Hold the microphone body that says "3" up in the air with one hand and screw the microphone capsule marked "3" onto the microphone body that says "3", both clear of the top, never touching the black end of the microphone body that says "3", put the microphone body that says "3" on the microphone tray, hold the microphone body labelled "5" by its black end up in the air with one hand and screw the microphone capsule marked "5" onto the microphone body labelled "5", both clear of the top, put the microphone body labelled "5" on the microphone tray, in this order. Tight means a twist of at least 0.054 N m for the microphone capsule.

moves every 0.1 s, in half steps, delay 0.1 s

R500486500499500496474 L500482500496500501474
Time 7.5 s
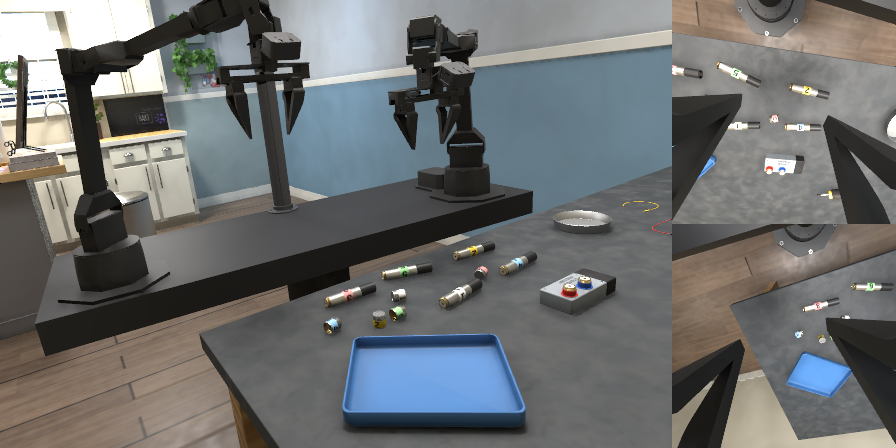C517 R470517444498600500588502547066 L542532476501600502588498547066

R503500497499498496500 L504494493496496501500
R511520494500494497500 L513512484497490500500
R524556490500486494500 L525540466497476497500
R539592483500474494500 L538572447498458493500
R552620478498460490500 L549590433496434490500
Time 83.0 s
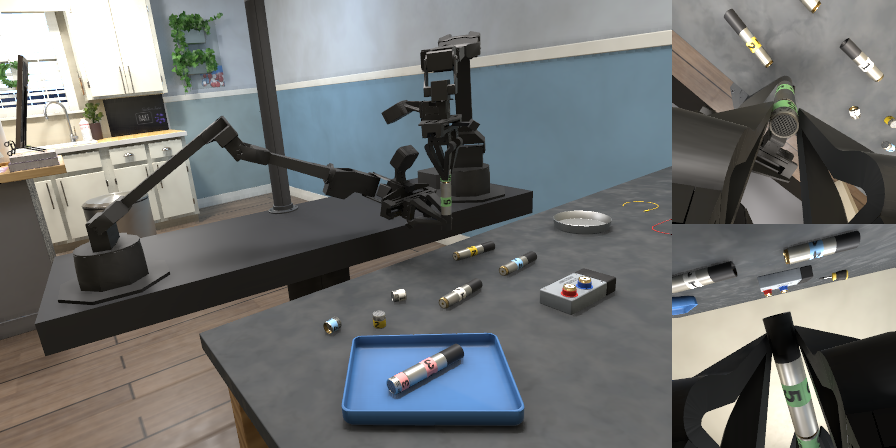C517 R548569462564526428575499566019 L547547466501600498449499414019

L503480491494640497500
L503480494496638499500
L503478494496622499512
L501478496494580500500
L501478496494540500500
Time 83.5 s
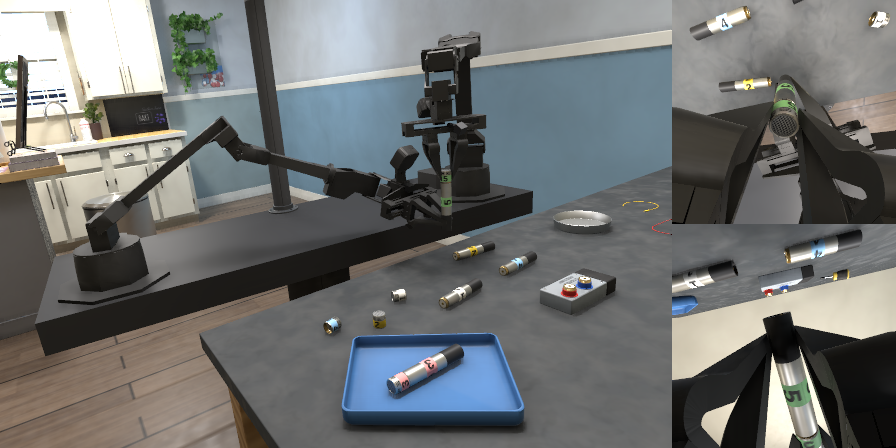C517 R548569462564526428575499566019 L547547466500600498400500496019

hold
hold
hold
L500480494494484503500
L500480494494442503500
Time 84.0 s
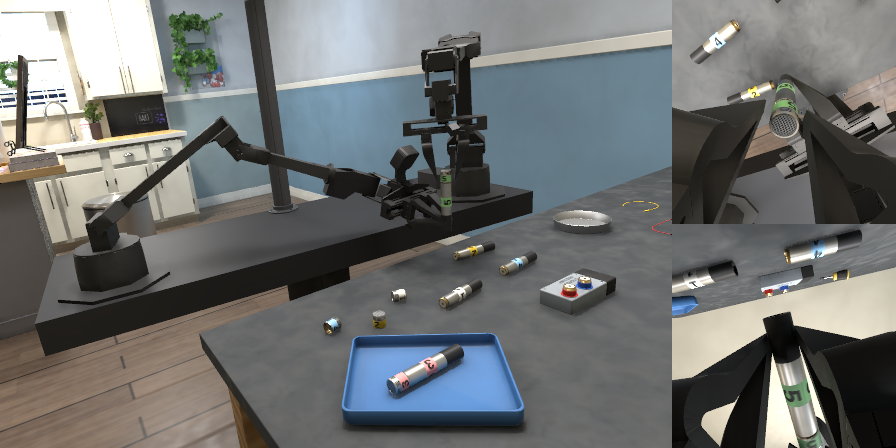C517 R548569462564526428575499566019 L548547466501600498401501513031

L500480494494400506500
L500480494494372506500
L500478494494362506500
L500478494494358506500
L500478494494358506500
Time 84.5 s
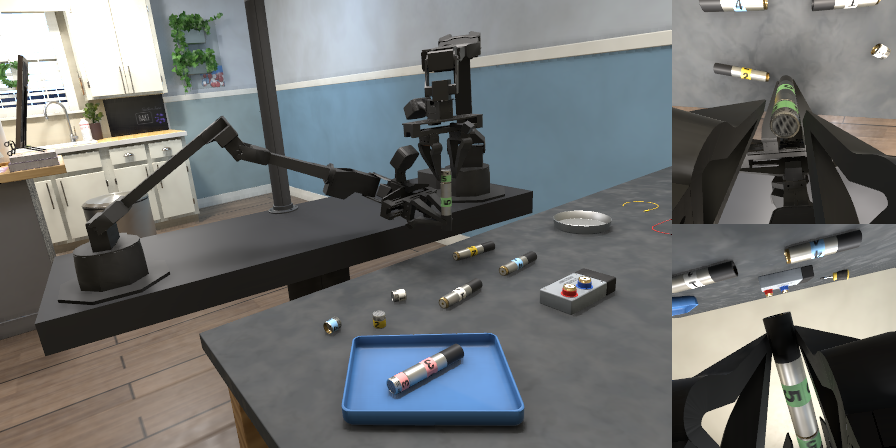C517 R548569462564526428575499566019 L548547466500600498413499451031

L500480494494358506500
L500480494494360506500
L500480494494360506500
L500478494494358506500
L500478494494358506500
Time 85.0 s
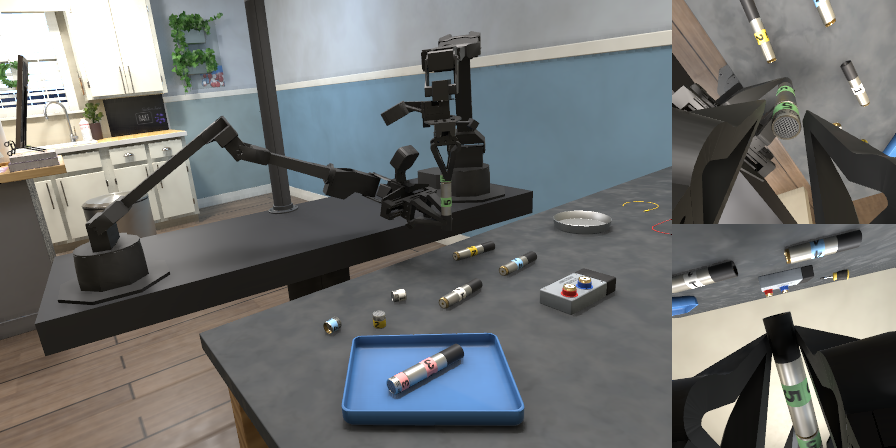C517 R548569462564526428575499566019 L548547466501600498496498400031

L498478493494358506500
L500478492493360507500
L500480492493360507500
L500480492493360507500
L500480494494358506500
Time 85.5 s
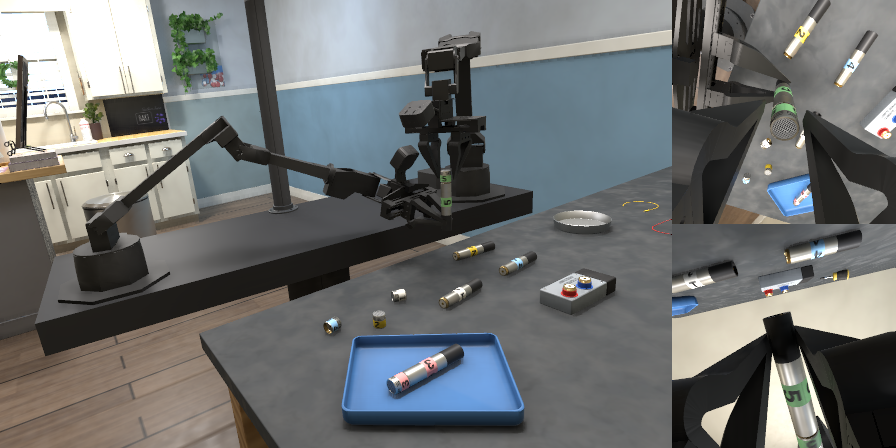C517 R548569462564526428575499566019 L548547466501600498583499444031

L500480494494358506500
L500480494494358506500
L500480494494358506500
L500480494494358506500
L500480494494358506500
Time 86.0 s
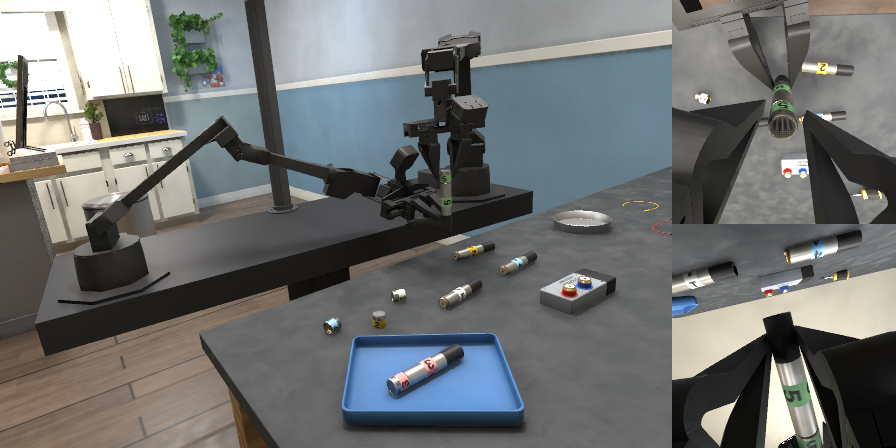C517 R548569462564526428575499566019 L548547466501600498591500541031

L500480494494360506500
L500480494494360506500
L500480494494360506500
L500480494494360506500
L500480494494376506500
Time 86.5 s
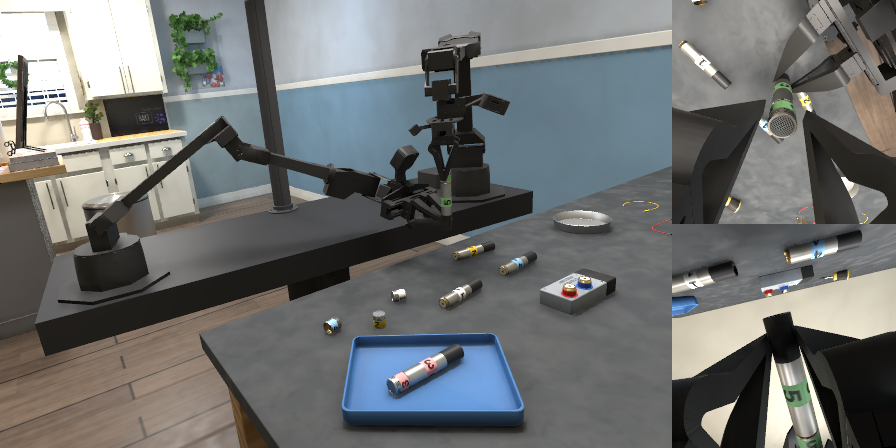C517 R548569462564526428575499566019 L548547466501600498513502599031

L500480494494416506500
hold
hold
hold
L503480494494498503469
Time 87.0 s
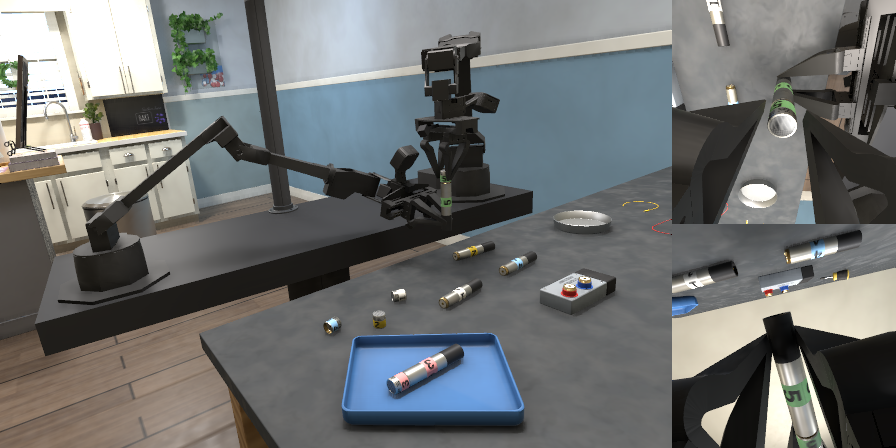C517 R548569462564526428575499566019 L547547466500600498458502591031

hold
hold
hold
L503480494494514500500
L503480494494556500500
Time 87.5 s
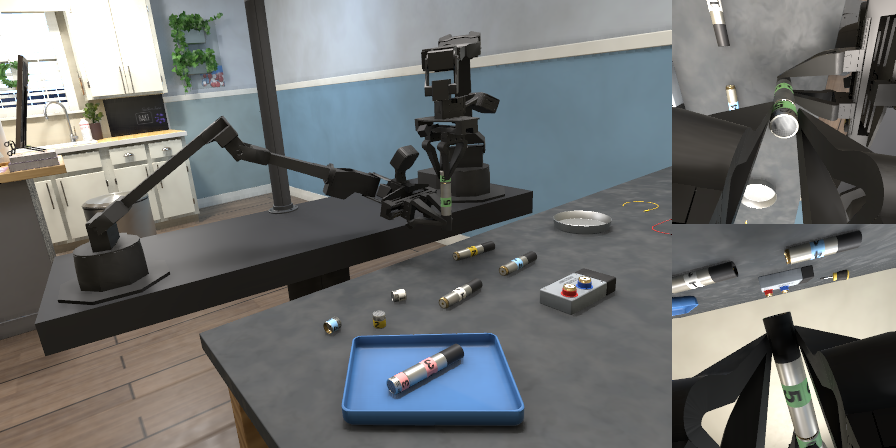C517 R548569462564527428575499566019 L547547466500600498458502591019

L503480494494598497500
L503480494494626497500
L503480494494636497500
L501480496494640497500
L501480496494640497500
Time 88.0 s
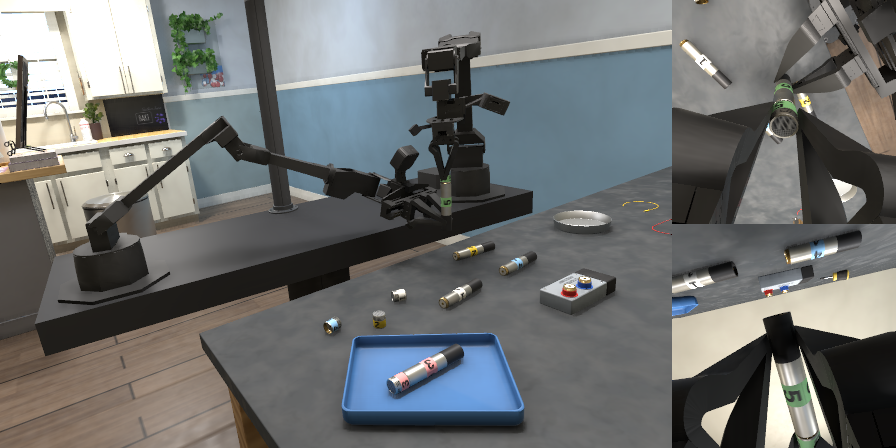C517 R548569462564527428575499566019 L547547466500600498531502595019

L501480496494640497500
L501480496494640497500
L501480496494640497500
L501480496494640497500
L501480496494638497500
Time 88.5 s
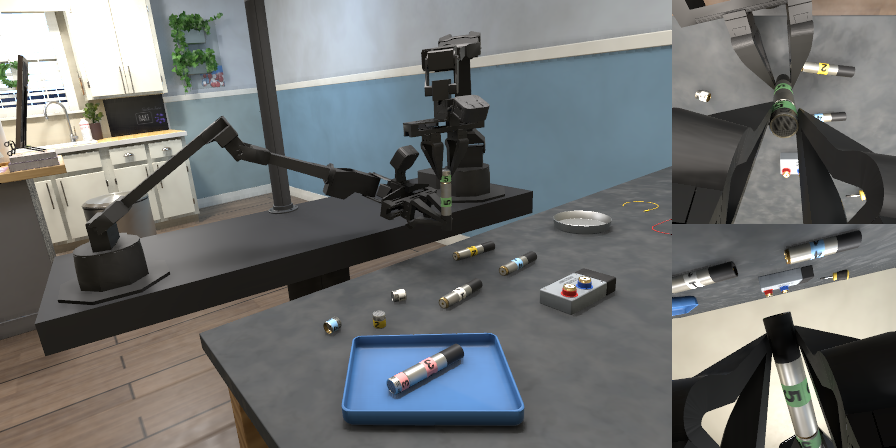C517 R548569462564527428575499566019 L547547465500600498597500524019

L501480496496638496500
L503480497496638496500
L503480497496640496500
L501480496494640497500
L501480496494640497500
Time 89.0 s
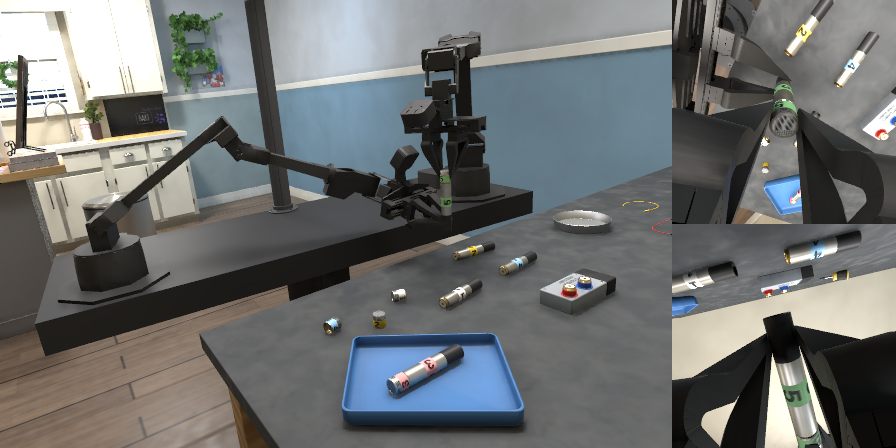C517 R548569462564527428575499566019 L547547466500600498572498431019

L501480496494640497500
L501480496494640497500
L501480496494640497500
L501480496494640497500
L501480496494640497500
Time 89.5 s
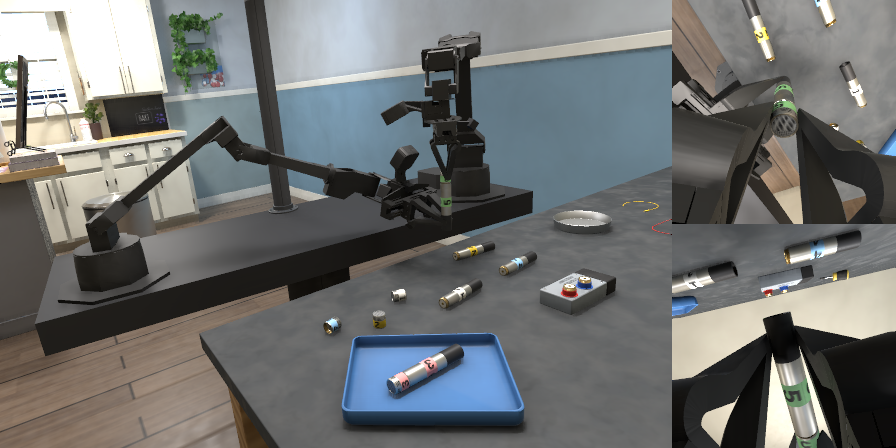C517 R548569462564527428575499566019 L547547466500600498479498402019

L501480496494640497500
L501480496494640497500
L501480496494638497500
L501480496494638497500
L501480496494622497512
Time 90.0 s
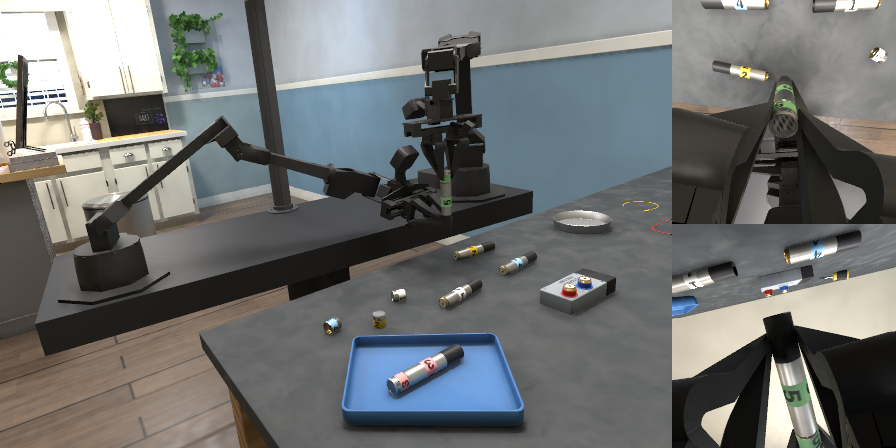C517 R548569462564527428575499566019 L547547465500600498406499466019

L501480496496582499500
hold
hold
L503480494494488503500
L501480493494444503500
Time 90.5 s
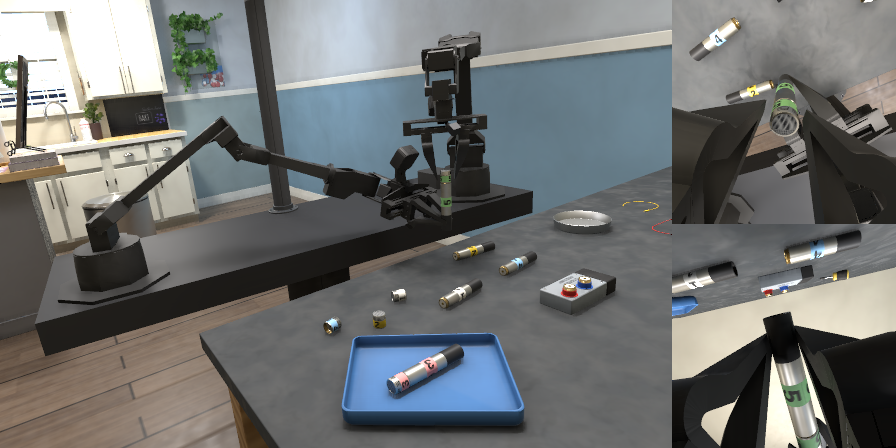C517 R548569462564527428575499566019 L547547466500600498401500510031

L501480493494400506500
L501480493494370506500
L501480493494362506500
L501480493494360506500
L501480493494358506500
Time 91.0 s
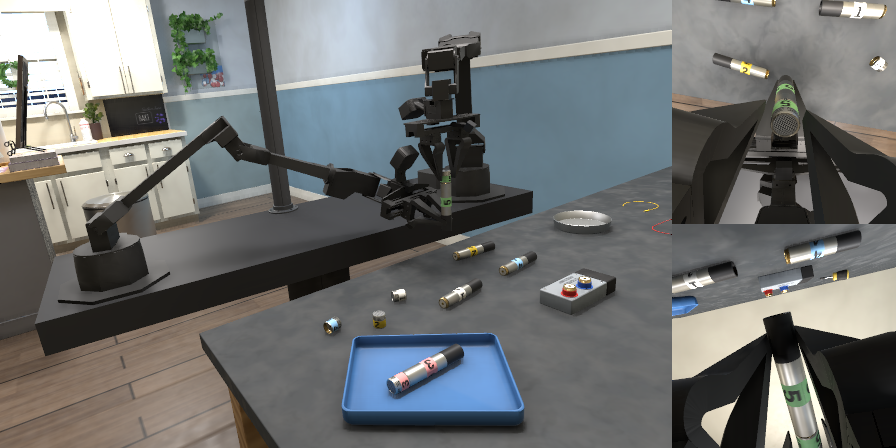C517 R548569462564527428575499566019 L547547466500600498420499440031

L501480493494358506500
L501480493494358506500
L503480494494358506500
L501480493494358506500
L501480493494358506500
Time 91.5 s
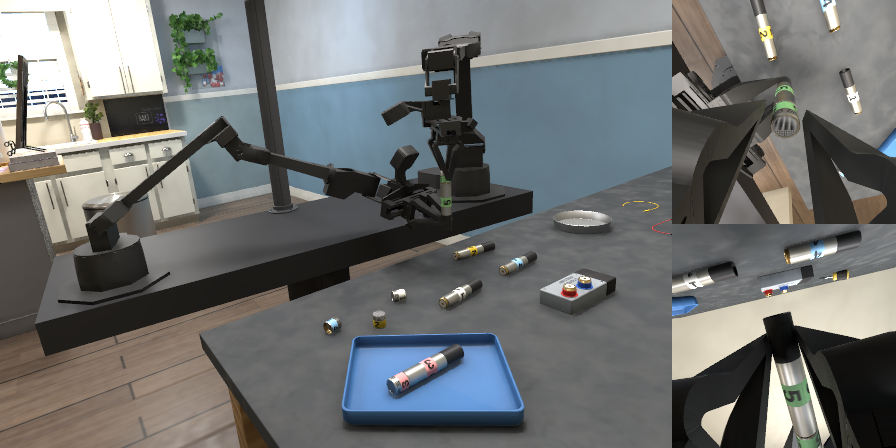C517 R548569462564527428575499566019 L547547466500600498509498400031

L501480493494360506500
L501480493494358506500
L500480494494358506500
L501480496494358506500
L501480496494358506500
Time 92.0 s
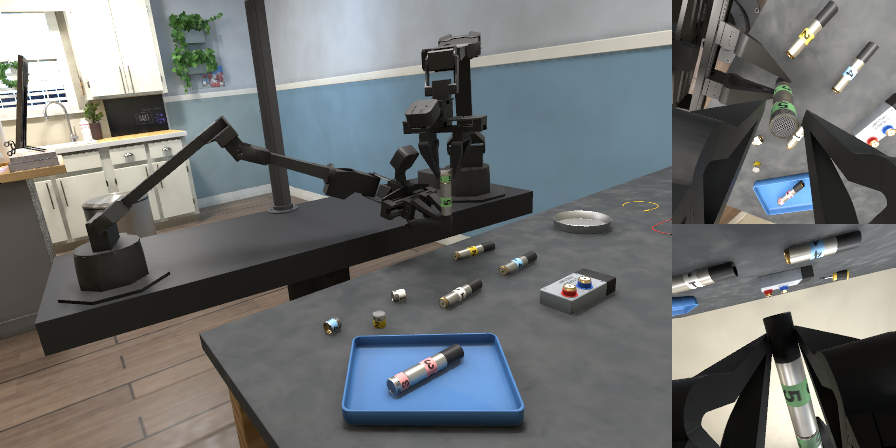C517 R548569462564527428575499566019 L548547466500600498589499455031

L501480496494360506500
L500480494494360506500
L500480494494360506500
L500480494494358506500
L500480494494360506500
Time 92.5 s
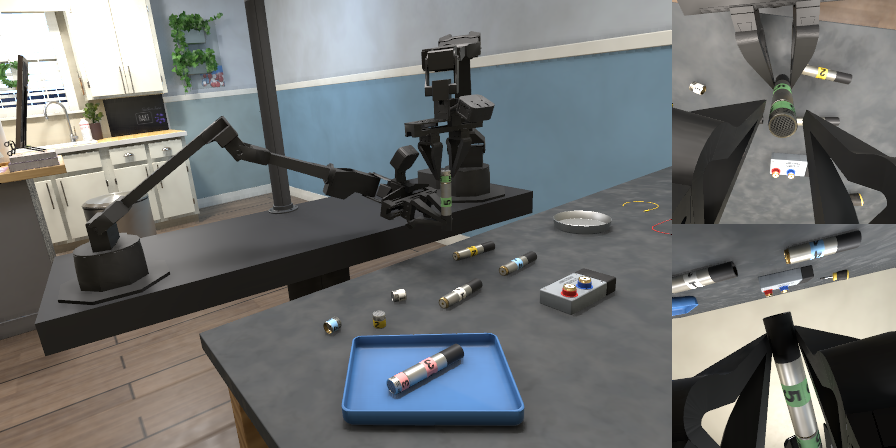C517 R548569462564527428575499566019 L548547466500600498585501552031

L500480494494358506500
L500480494494360506500
L500480494494358506500
L501480496494360506500
L501480496494376506500
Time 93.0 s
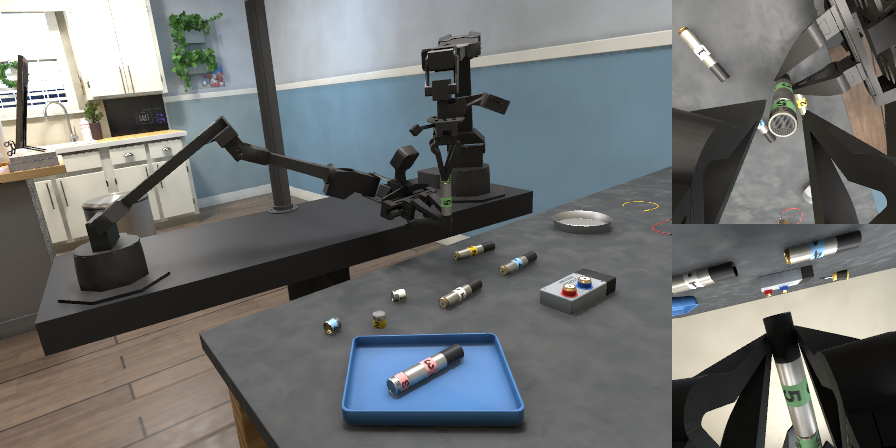C517 R548569462564527428575499566019 L548547466500600498500502600031

L501480496494418506500
L501480496494458503500
hold
L501480496
L501480496494498503469
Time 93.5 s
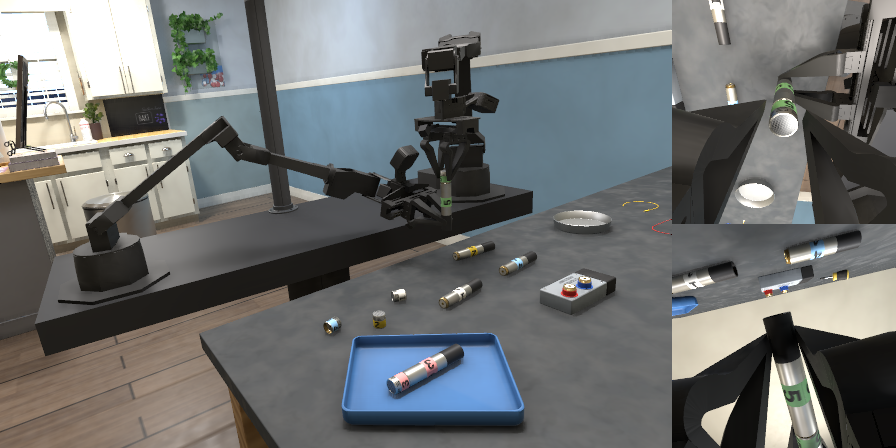C517 R548569462564527428575499566019 L547547466500600498456502590031

hold
hold
hold
L501480496496516501500
L501480496494556500500
L501480496496600499500
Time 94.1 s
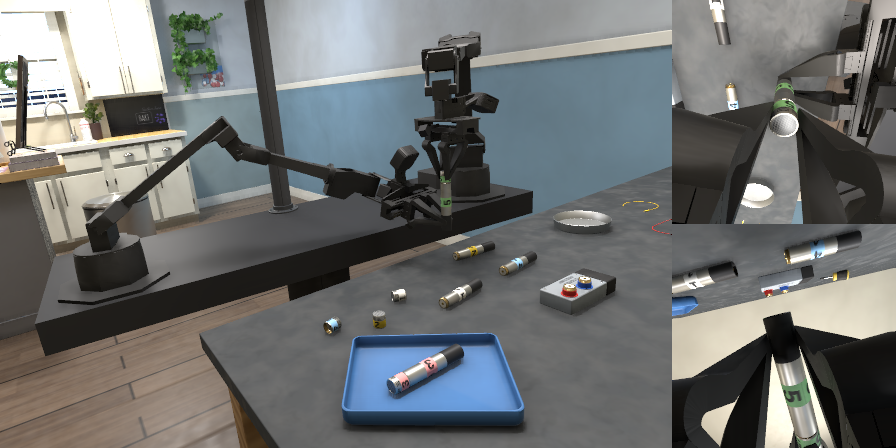C517 R548569462564527428575499566019 L547547466500600498457502590019

L501480496494626497500
L501480496494638497500
L501480496494640497500
L501480496494640497500
L501482496494640497500
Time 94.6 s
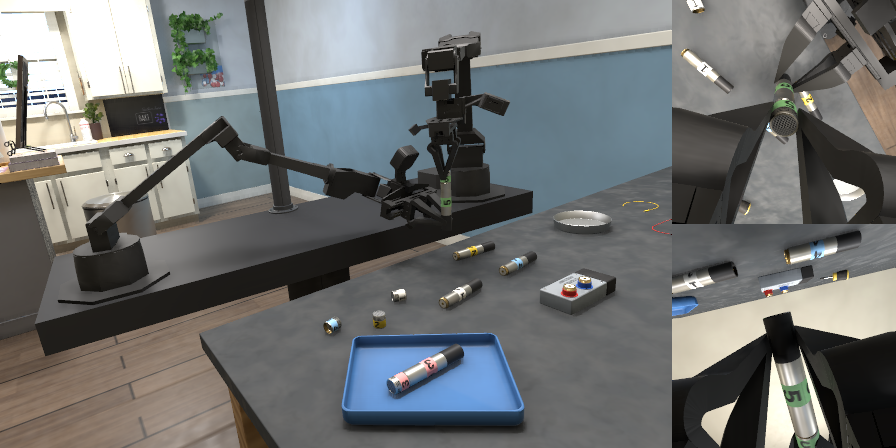C517 R548569462564527428575499566019 L547547466500600498539502592019

L501482496494640497500
L501482496494640497500
L503482497496640496500
L503482497496640496500
L503482497496640496500
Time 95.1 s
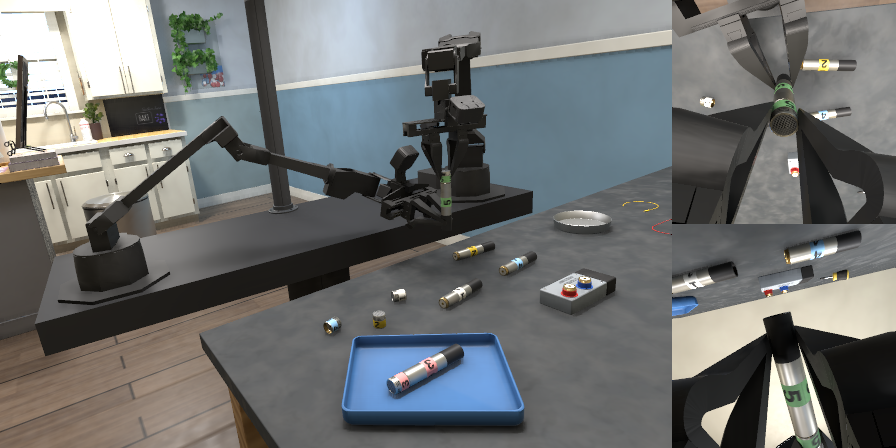C517 R548569462564527428575499566019 L547547465500600498599500516019

L503480497496640496500
L503480497496640496500
L503480497496640496500
L503480497496640496500
L503480497496640496500
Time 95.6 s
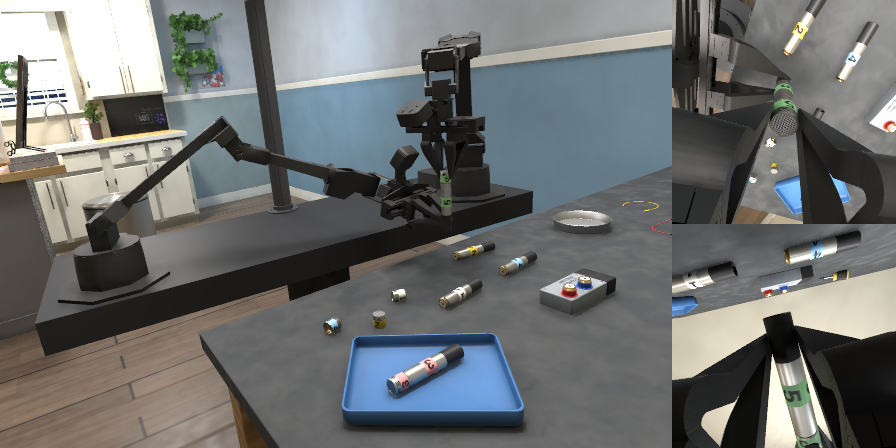C517 R548569462564527428575499566019 L547547465500600498566498425019

L503480497496640496500
L503480494494640497500
L503480494494640497500
L503480494494640497500
L503480494494640497500
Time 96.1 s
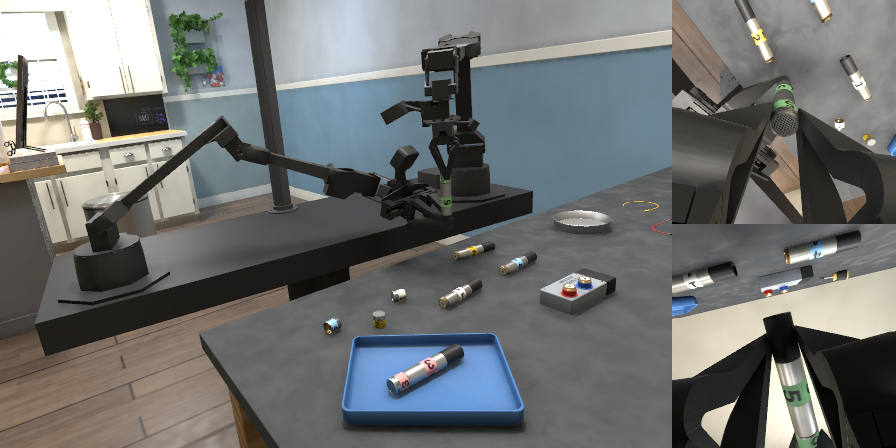C517 R548569462564526428575499566019 L547547466500600498470498405019

L503480494494640497500
L503480494494640497500
L503480494494640497500
L503480494494624497512
L501480496496582499500
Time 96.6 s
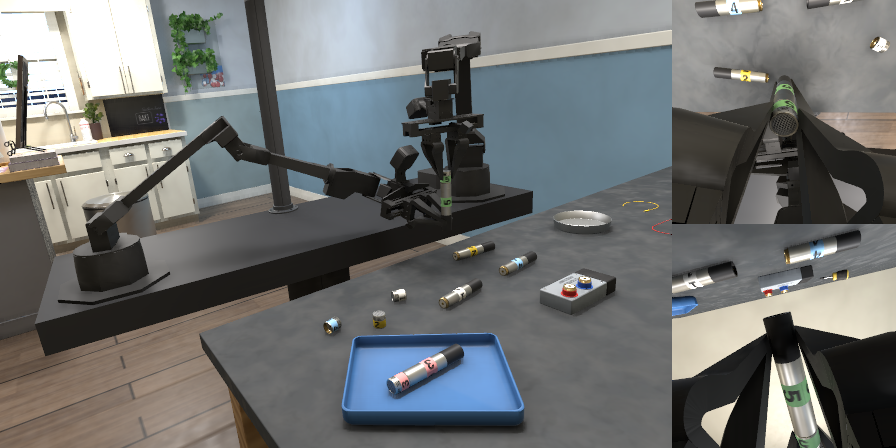C517 R548569462564526428575499566019 L547547466500600498403500475019

L501480496494540500500
hold
L501480493494486503500
L501480493494444503500
L500480494494400506500
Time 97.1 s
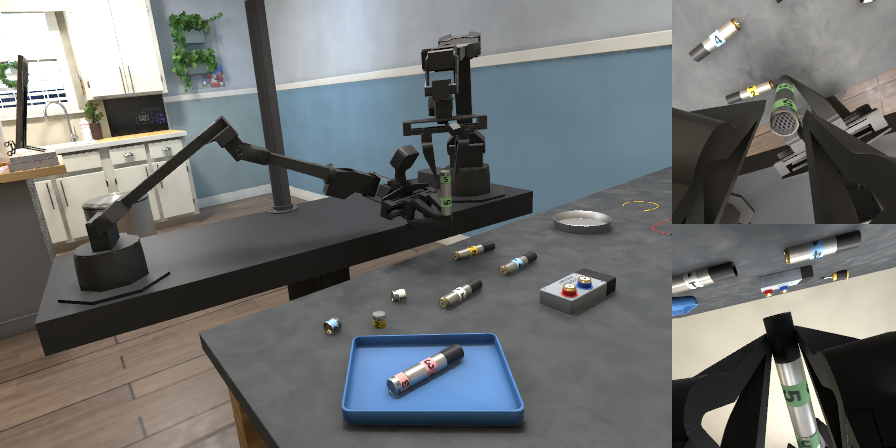C517 R548569462564526428575499566019 L547547466500600498400500510031

L503482494494372506500
L503482494494362506500
L501482496494360506500
L501482496494360506500
L501482496494360506500
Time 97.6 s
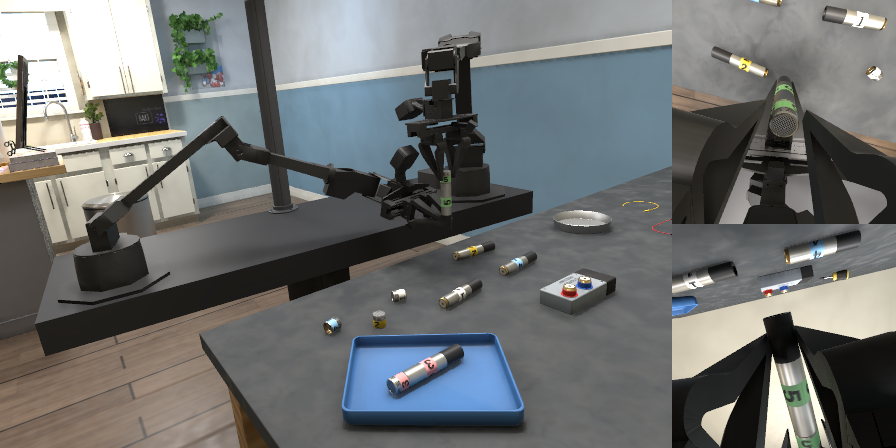C517 R548569462564526428575499566019 L547547465500600498426499433031

L503482497496360507500
L501482499496360507500
L501482499496360507500
L501482499496360507500
L501482499497360506500
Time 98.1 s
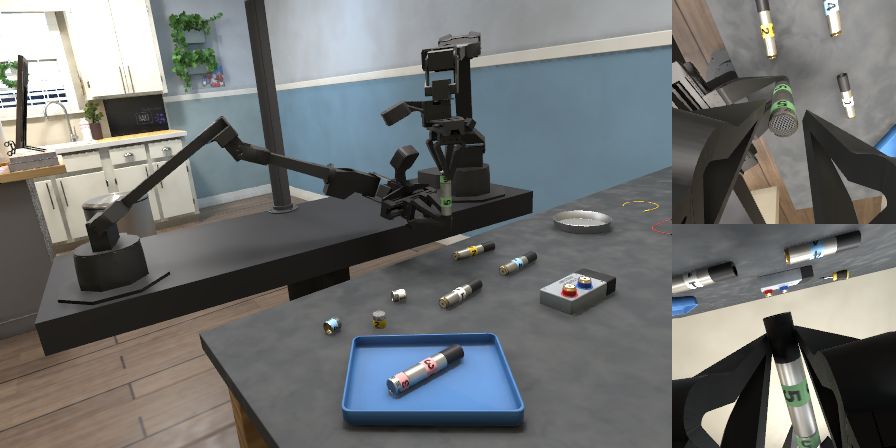C517 R548569462564526428575499566019 L547547465500600497517498402031

L501482499497358506500
L501480499496358507500
L501480496496360507500
L501480496494360506500
L501480496494360506500
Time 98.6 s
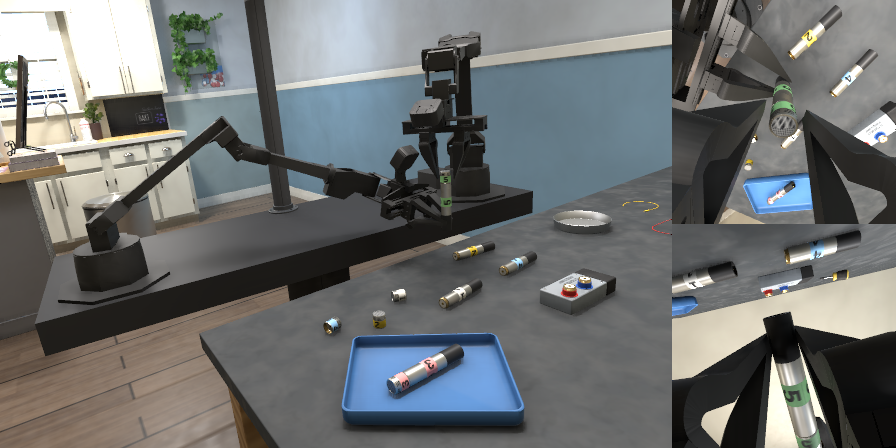C517 R548569462564527428575499566019 L547547466500600498593499462031

L501480496494360506500
L501480496494360506500
L501480496494360506500
L501480496494358506500
L500480494494360506500
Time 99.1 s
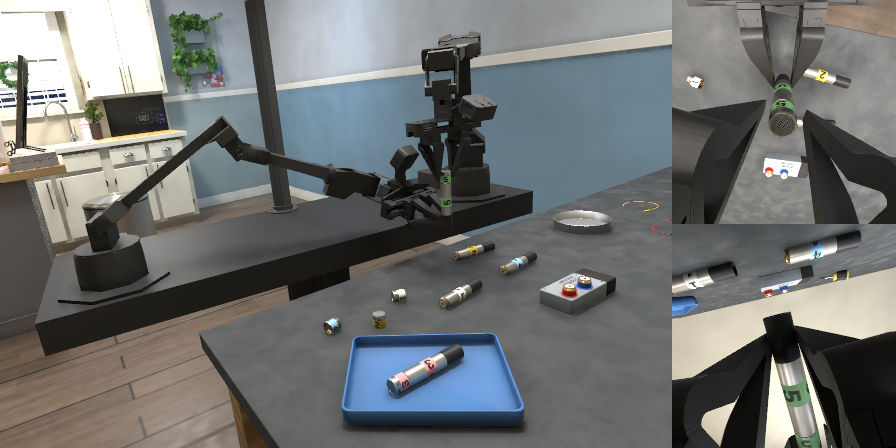C517 R548569462564527428575499566019 L548547466500600498581501558031

L500480494494360506500
L500480494494360506500
L500480494494360506500
L500480494494376506500
L500480494494418506500
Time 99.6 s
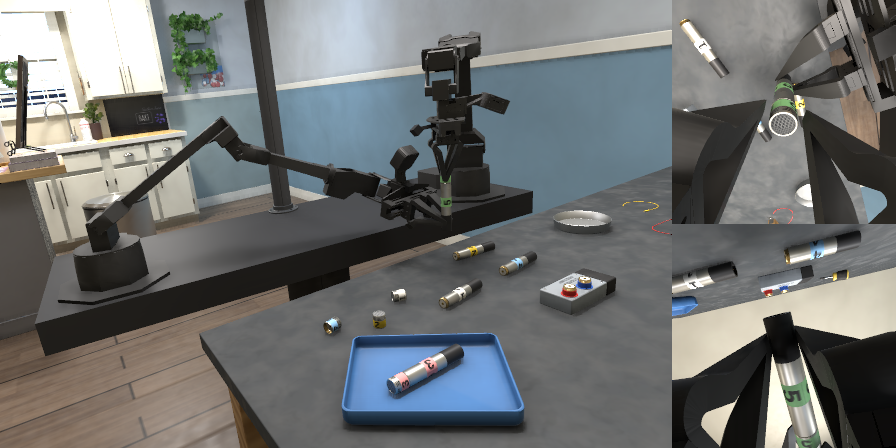C517 R548569462564527428575499566019 L548547466500600498494502600031

hold
L500480494494486503500
hold
hold
L501480496496498501469
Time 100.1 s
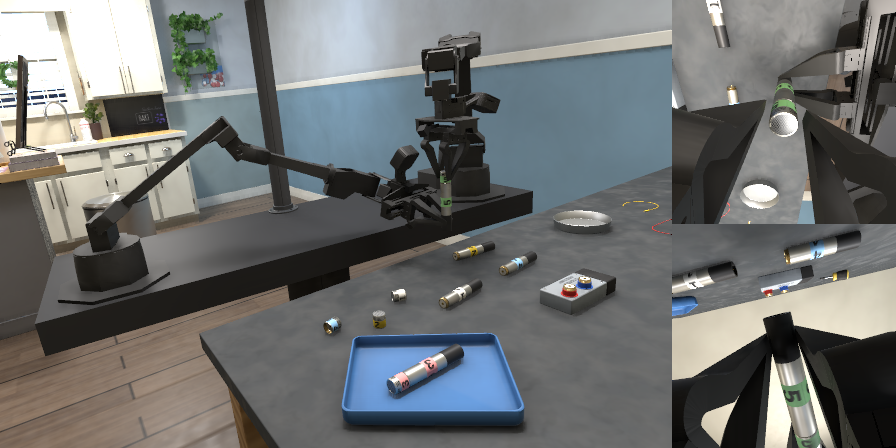C517 R548569462564527428575499566019 L547547466500600498460502592031

hold
hold
hold
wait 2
L501480493493514502500
L501480493494552500500
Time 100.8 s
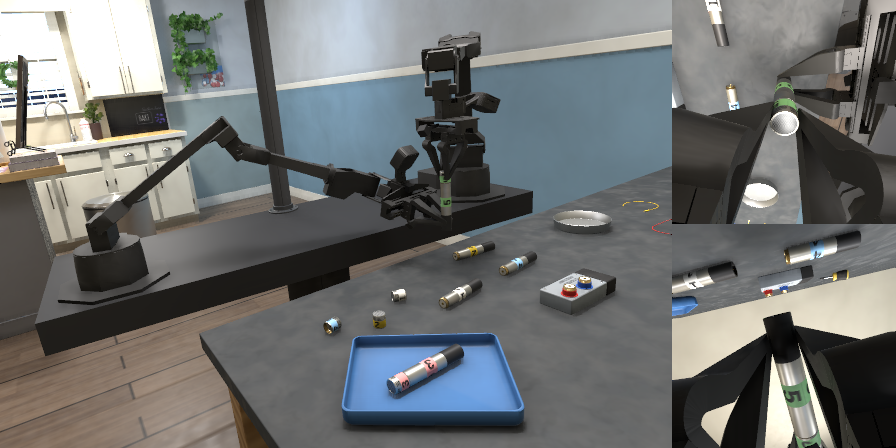C517 R548569462564527428575499566019 L548547466500600499460502591019

L501480493494592500500
L500480494493618499500
L500480494493628499500
L500480494494632497500
L501480496494632497500
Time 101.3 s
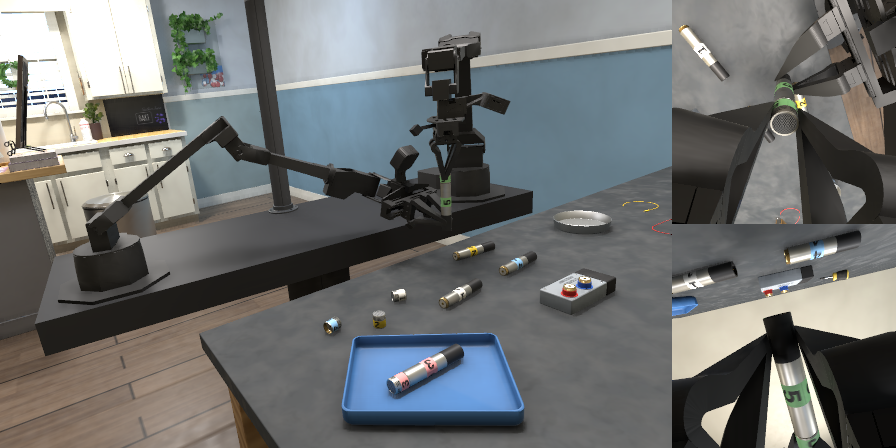C517 R548569462564527428575499566019 L548547466500600498518502598019

L500480497494632497500
L500480497494632497500
L500480497494630497500
L501480499494630497500
L501480499496632496500
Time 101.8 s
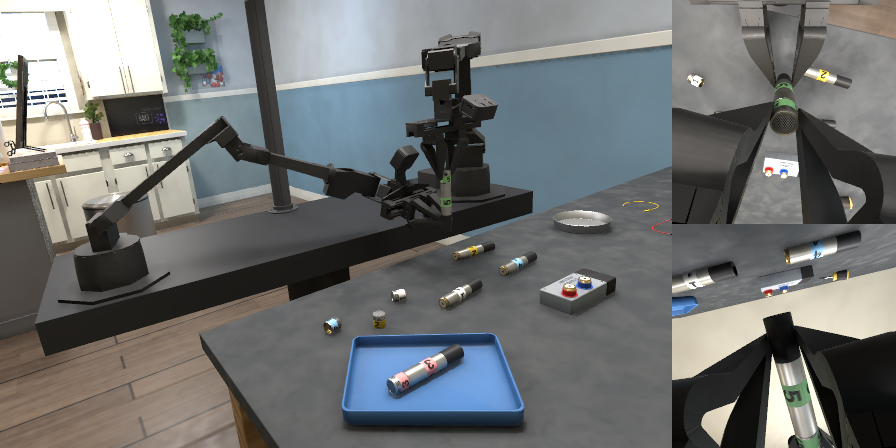C517 R548569462564526428575499566019 L547547465500600498591501542019

L501480499496632496500
L501480499496632496500
L503480497496632496500
L503480497496632496500
L503480497496630496500
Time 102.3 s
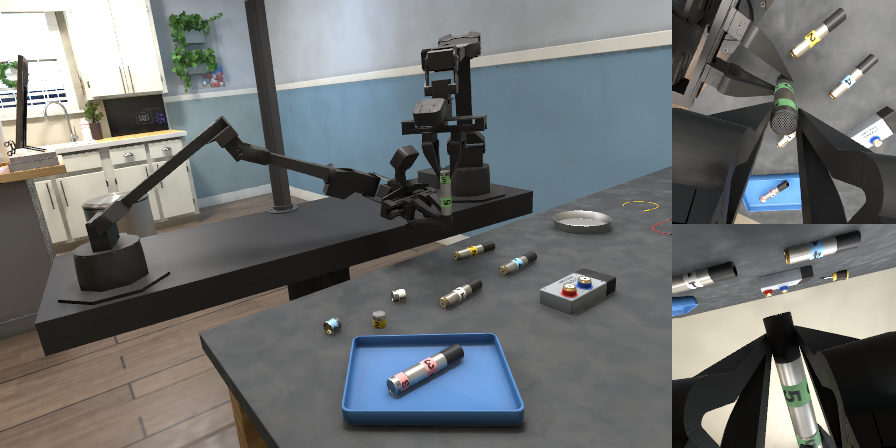C517 R548569462564526428575499566019 L547547465500600498587499450019

L503480497496630496500
L504480496494630497500
L504480496494632497500
L504480496494632497500
L504480496494630497500
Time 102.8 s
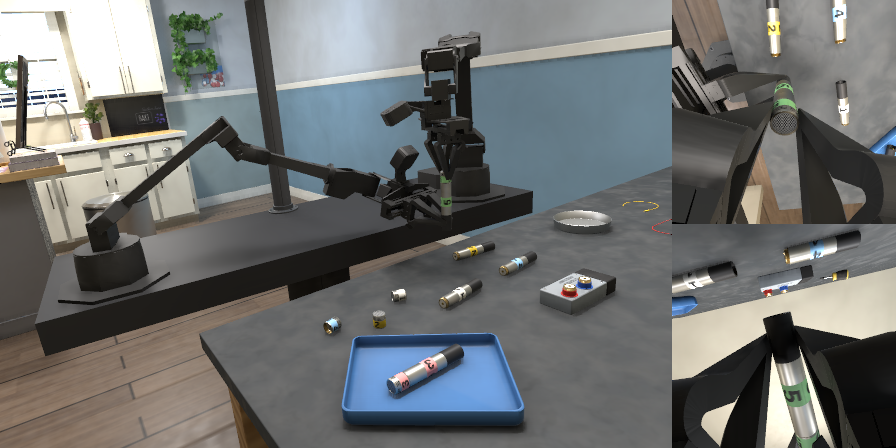C517 R548569462564526428575499566019 L547547466500600498510498401019

L504480496494626497500
L504480496494614497500
L504480496494598497500
L504480496496580499500
L503480497494564500500
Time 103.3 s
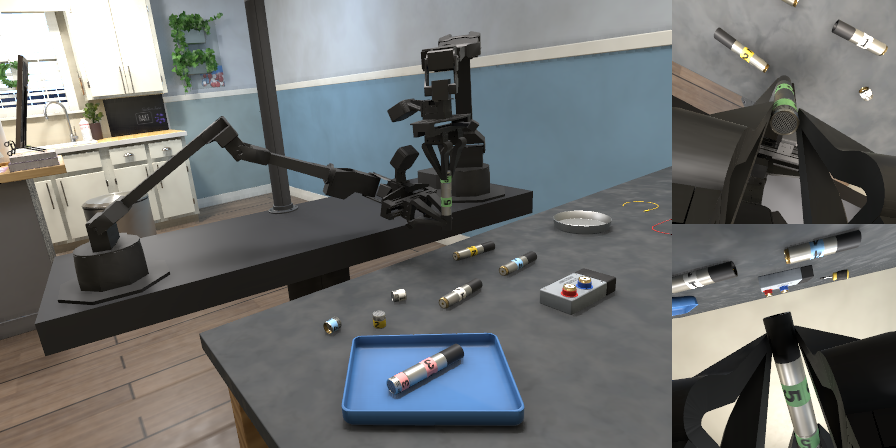C517 R548569462564526428575499566019 L547547466500600498431499428019

L501480496494550500500
L501480496494536500500
hold
hold
L501480496496504501519
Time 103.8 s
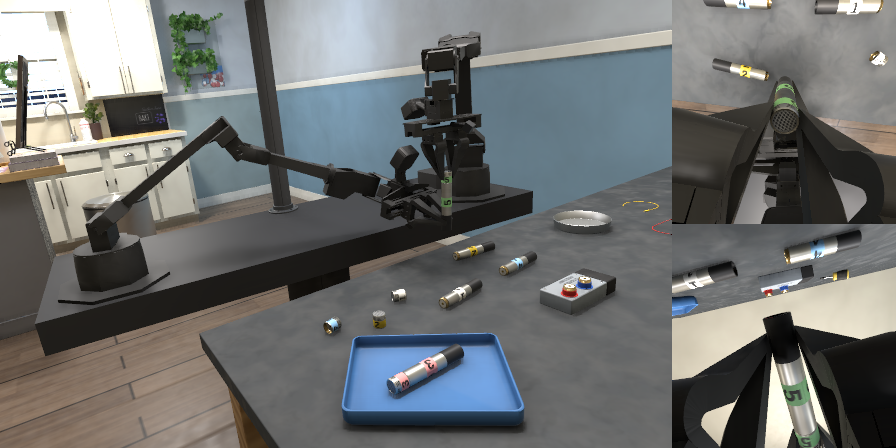C517 R548569462564526428575499566019 L547547465500600498411499455019

hold
hold
L500480494494502503500
L500478494
L500462494492500503500
R506462500 L501438493490496504500
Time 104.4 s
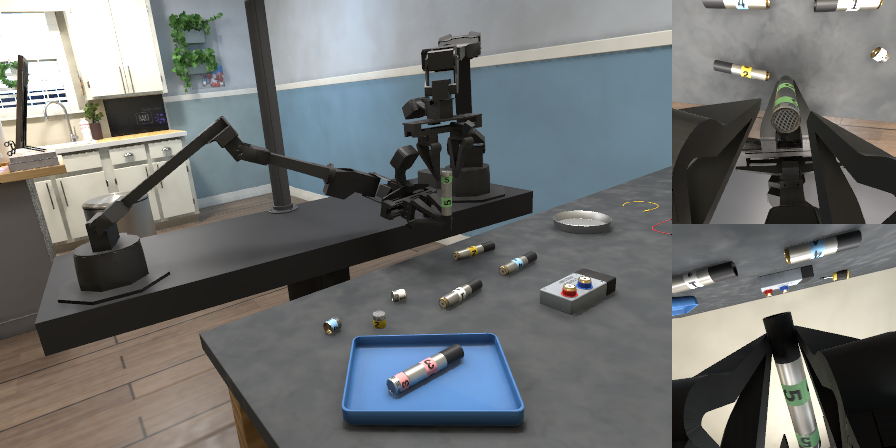C517 R548569462564526428575499566019 L548547466500600498410500457038

R500454486501502493500 L500414494
R491444466506506491500 L500398494492494503503
R477442432510512493500 L501410496
R463434394516518496500 L501438496494498503500
R452438366520526500500
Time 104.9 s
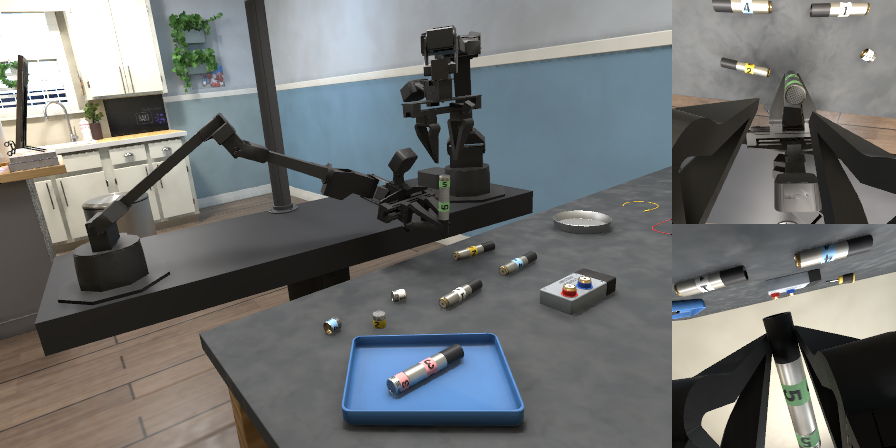C517 R545570458561529427577498564019 L547538465500600498411499455041

R440450352524530507500 L500474494
R436454351531536511500
R437452355538540512500
R439454359548544511500
R439458362557548511500
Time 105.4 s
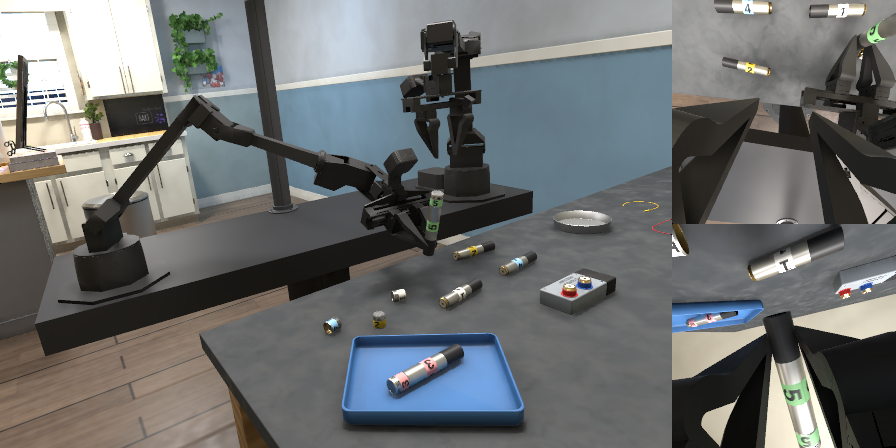C517 R532571432540550423589499545019 L547536465500600498411499455041

R443472366565550510500
R445486373574550510500
R448494382581548503500
R452504392586546497500
R456504402589542486500
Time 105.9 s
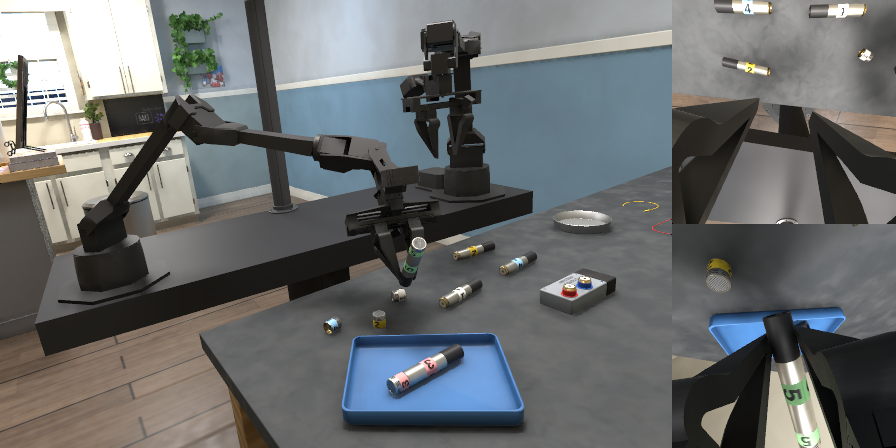C517 R519574408509584447599498513019 L547536465500600498411499455041

R465498410587540476500
R471502418586536464500
R476512427581534457500
R485522438567528454500
R494532452552522458500
